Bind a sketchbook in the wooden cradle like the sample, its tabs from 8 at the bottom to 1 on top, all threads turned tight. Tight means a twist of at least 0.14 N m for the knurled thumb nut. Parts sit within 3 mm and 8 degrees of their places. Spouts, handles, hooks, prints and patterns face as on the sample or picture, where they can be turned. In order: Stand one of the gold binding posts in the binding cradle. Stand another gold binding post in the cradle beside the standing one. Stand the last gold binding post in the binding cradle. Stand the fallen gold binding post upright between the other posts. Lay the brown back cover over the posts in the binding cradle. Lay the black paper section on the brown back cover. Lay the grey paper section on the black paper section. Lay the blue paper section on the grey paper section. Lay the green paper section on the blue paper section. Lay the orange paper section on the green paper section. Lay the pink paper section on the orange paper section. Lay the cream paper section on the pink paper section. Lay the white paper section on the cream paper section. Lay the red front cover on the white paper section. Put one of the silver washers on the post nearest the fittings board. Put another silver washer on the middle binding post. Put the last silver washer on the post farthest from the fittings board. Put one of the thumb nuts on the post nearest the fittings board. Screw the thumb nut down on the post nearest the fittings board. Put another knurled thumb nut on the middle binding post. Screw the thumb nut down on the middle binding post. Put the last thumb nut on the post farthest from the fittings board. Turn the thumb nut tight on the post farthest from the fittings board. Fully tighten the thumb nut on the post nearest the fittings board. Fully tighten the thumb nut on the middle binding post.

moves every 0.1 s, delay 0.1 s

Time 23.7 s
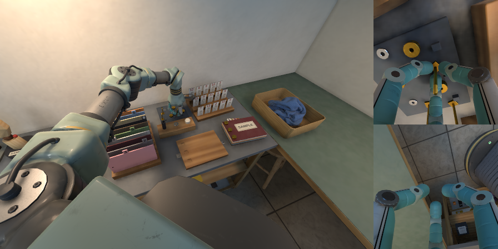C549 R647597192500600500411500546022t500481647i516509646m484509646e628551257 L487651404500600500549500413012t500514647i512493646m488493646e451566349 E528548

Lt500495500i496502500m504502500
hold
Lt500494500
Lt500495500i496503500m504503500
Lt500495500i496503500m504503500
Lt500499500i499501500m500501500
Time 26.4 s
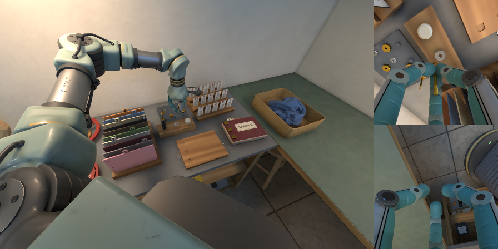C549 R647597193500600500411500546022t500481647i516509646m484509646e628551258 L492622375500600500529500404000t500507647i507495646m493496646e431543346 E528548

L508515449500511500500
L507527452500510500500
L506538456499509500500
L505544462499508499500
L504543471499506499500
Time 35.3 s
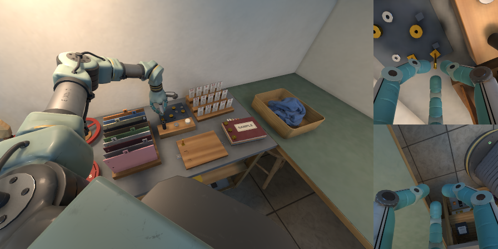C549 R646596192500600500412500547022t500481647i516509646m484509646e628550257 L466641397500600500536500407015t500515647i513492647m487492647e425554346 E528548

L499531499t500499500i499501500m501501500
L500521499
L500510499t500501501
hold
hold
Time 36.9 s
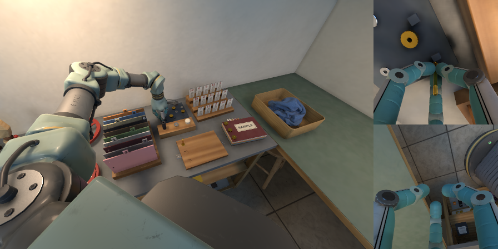C549 R646596192500600500412500547022t500481647i516509646m484509646e628550257 L466650397500600500536500407001t500509646i508496646m493496647e427559347 E528548

hold
L500497499t500494497i493504496m508504495
L500493499i492505495
L499489499t500493497m509505495
L499485499
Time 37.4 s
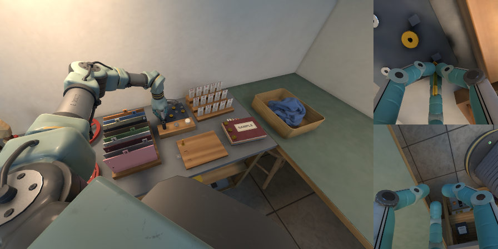C549 R646596192500600500412500547022t500481647i516509646m484509646e628550257 L466649397500600500536500407001t500508646i508496646m493496646e427559347 E528548

L499478499i492505496
L500468499t500494497
L501458497
L504452492
L508451485500501500500e493470496
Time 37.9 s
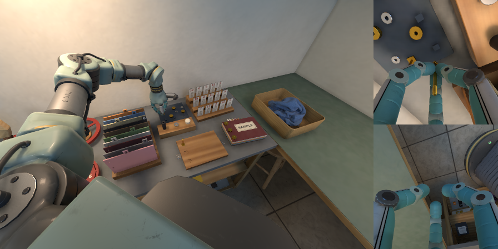C549 R646596192500600500412500547022t500481647i516509646m484509646e628550257 L467637396501600500536500407000t500508646i508496646m493496646e424553346 E528548

L514454476500503500500
L519462467499505500500
L524472459499506500500
L528483453499507500500
L531493448500507500500
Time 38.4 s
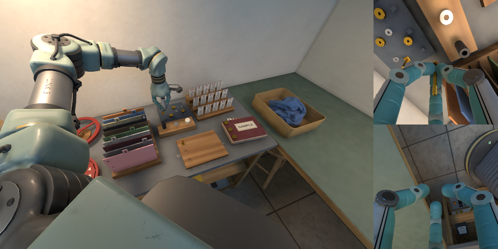C549 R647597193500600500411500546022t500481647i516509646m484509646e628551258 L473622384501600500531500405000t500508646i508496646m493496646e419542342 E528548

L533499447500507500500
L533503446500508500500
L533507445499508500500
L533510445499508500500
L532514446500507500500
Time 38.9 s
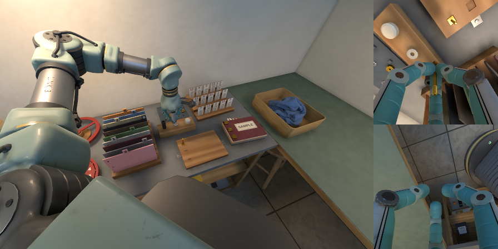C548 R647597193500600500411500546022t500481647i516509646m484509646e628551258 L487623361500600500521500402000t500508646i508496646m493496646e422541343 E528548

L531518448500507499500
L527525454500507499500
L522533462499506499500
L516538474
L508540484500502500500
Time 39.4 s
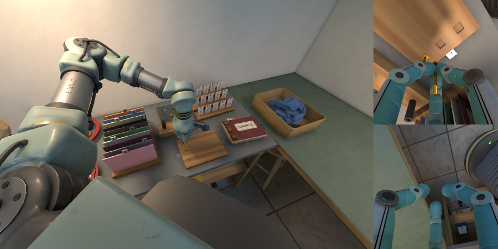C548 R647597193500600500411500546022t500481647i516509646m484509646e628551258 L499633342500600500511500401000t500508646i508496646m493496646e433546347 E528548

L503534493
L500525497
L499514499
L499506499
hold
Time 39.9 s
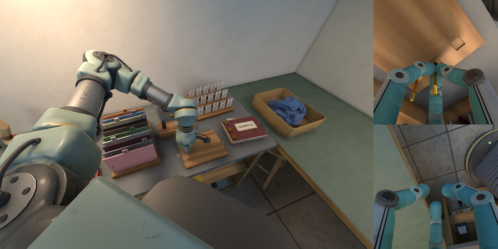C549 R647597193500600500411500546022t500481647i516509646m484509646e628551258 L501645339500600500510500400000t500508646i508496646m493496646e438554348 E528548

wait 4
L498499500
hold
hold
L499499500
hold
hold
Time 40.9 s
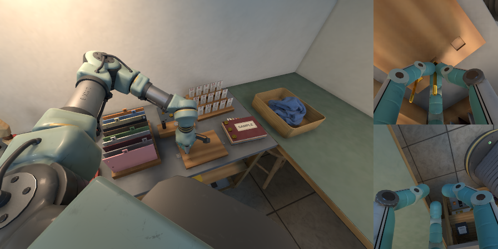C548 R647597193500600500411500546022t500481647i516509646m484509646e628551258 L500645340500600500510500400000t500508646i508496646m493496646e438555348 E528548

Li491505495m508504496
L499499499500500499500
L498500500498501496500
L498501500496501492500
L496503500494502487500
L496504500493503483500
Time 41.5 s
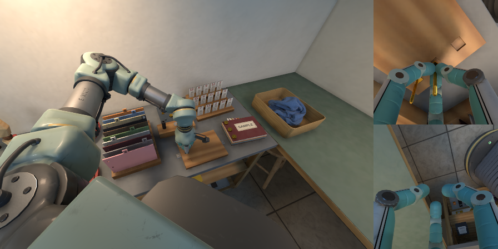C548 R647597193500600500411500546022t500481647i516509646m484509646e628551258 L500646340506600497509497400000t500508646i508496646m493496647e432557347 E528548

L495505500493503482500
L496505500494502484500
L498504500496501489500
L499503500
L498501501
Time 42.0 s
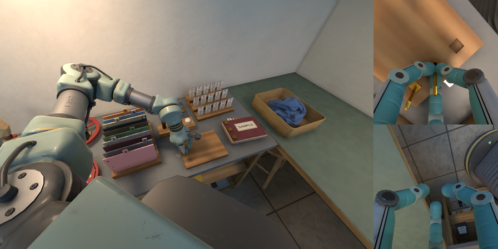C548 R647597193500600500411500546022t500481647i516509646m484509646e628551258 L500648339525596488504487401000t500508646i508496646m493496647e421561343 E528548

L496501501
L495500501501500502500
L495499501502500504500
L497499500504500508500e516492507
L499499499505500512500
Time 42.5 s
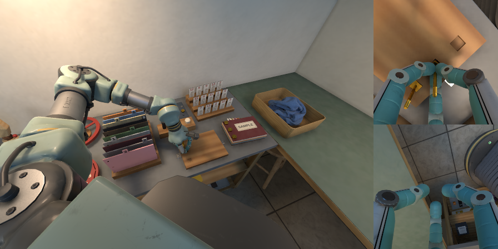C548 R647597193500600500411500546022t500481647i516509646m484509646e628551258 L499649340526596489504487401000t500508646i508496646m493496647e420562343 E528548

L502501498507500516500
L503501497509500518500
L504501497509500519500
L504501497508500517500
L503501497
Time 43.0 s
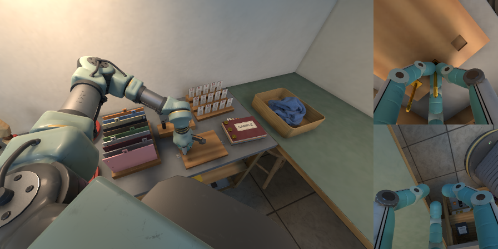C548 R647597193500600500411500546022t500481647i516509646m484509646e628551258 L499649340502600499505499400000t500508646i508496646m494496647e439557349 E528548

L502501498502500504500
L500500499499500497500
L499500499498500494500
L499500499498500494500
hold
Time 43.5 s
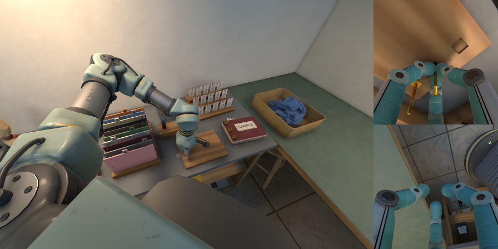C548 R647597193500600500411500546022t500481647i516509646m484509646e628551258 L500650340498600501505501400000t500508646i508496646m494496647e440557349 E528548

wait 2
Lt501496498i493504496m506503496
Lt500499499i498501499m502501499
Lt500501500i501500500m499500500
Lt500502500i502499500m498499500
Lt500503500i503498500m497498500
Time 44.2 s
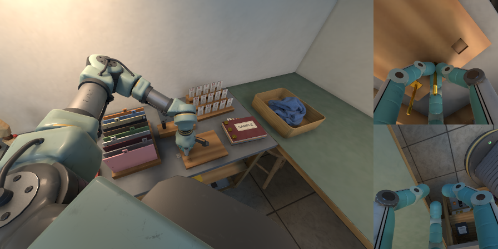C548 R647597193500600500411500546022t500481647i516509646m484509646e628551258 L500650340501600500506500400003t500509646i509495647m493496646e438557349 E528548

Lt500504500i504498500m496498500
Lt500510500i509495500m490494500
Lt500512500i509494500m489494500
Lt500511500i509494500m489494500
Lt500508501i503498501m492495501
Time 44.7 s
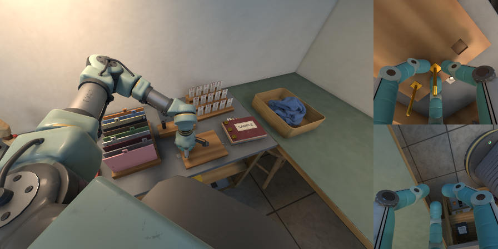C548 R647597193500600500411500546022t500481647i516509646m484509646e628551258 L500650339501600500505500400025t500521646i518490646m483490646e438557348 E528548

Lt500502501i499501501m497498501
L499498500t500493498i490506496m509505497
Lt500481492i478513487m523513488
L499496500t500473485i470517477m533519477
L499491499t500481489i478512484m524514483
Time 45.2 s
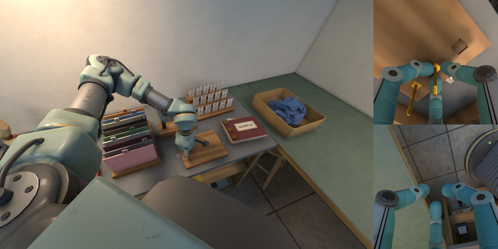C548 R647597193500600500411500546022t500481647i516509646m484509646e628551258 L500650340501600500505500400000t500510641i505498639m494496640e438557348 E528548

L499483499t500490496i490506495m512507494
L499476499500500501500t500496499i497501500m503504499
L499470499t500502502i505497504m495500503
L499469500499496501500t500505502i510494505m490498504
L500477499499477500500t500505502m490498504
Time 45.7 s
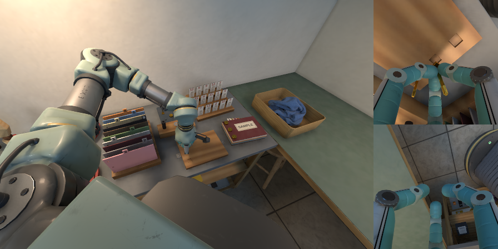C548 R647597193500600500411500546022t500481647i516509646m484509646e628551258 L500642339500600500506500400002t500512644i506497641m494495642e437553348 E528548

L499486500500459500500t500504502i506496503m494497503
L498490501500461500500t500504502i505497503m495496503
L496488505500475500500
L491482515500485500500
L486477525500487500500
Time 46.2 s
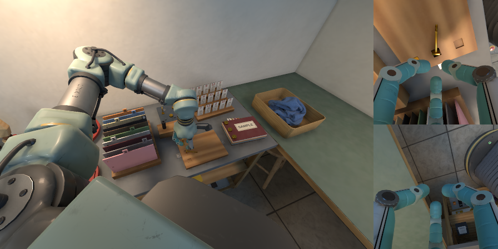C548 R647597193500600500411500546022t500481647i516509646m484509646e628551258 L500635340500600500546500411020t500518646i516491647m484491646e435551348 E528548

L480475536500484500500
L476476542500481500500
L474479547500479500500
L474483548500479500500
L474487548500479500500
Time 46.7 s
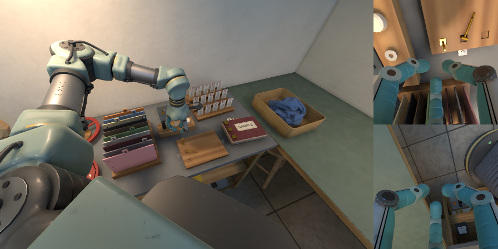C548 R647597193500600500411500546022t500481647i516509646m484509646e628551258 L490625359500600500569499428021t500519646i516491647m484491647e424546344 E528548

L473491548501479500500
L473494548501478500500
L473496548501478500500
L474497548500478500500
L474498547500479500500
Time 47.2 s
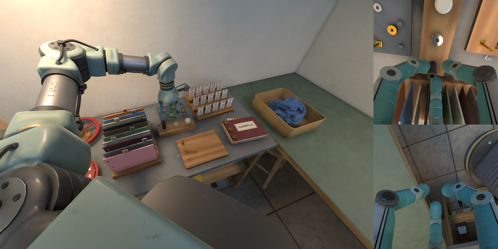C548 R647597193500600500411500546022t500481647i516509646m484509646e628551258 L479623380501600500588499453021t500519646i516491647m484491647e421546343 E528548

L474502547501479500500
L474507547501479500500
L474511547501479500500
L476515545501479500500
L479521538501483501500
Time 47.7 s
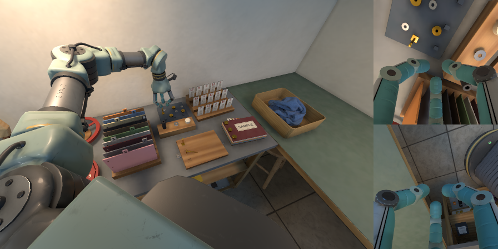C549 R647597193500600500411500546022t500481647i516509646m484509646e628551258 L469627400501600500598499483021t500519646i516491647m484491647e426550345 E528548

L484525529501487501500
L490524517501492500500
L495519507
L498511501
hold
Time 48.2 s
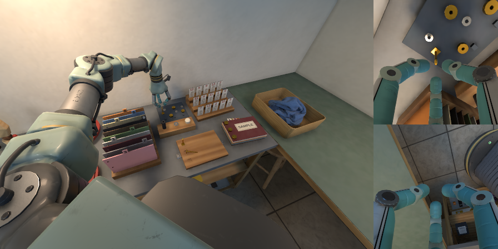C549 R647597192500600500411500546022t500481647i516509646m484509646e628551257 L464636408501600500600499495022t500519646i516491647m484491647e433557347 E528548

L499500499
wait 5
L500498498
hold
hold
hold
L499503498500498501500t500499500i498501499m502501499
L499509497499496501500t500496498i494503497m506503497
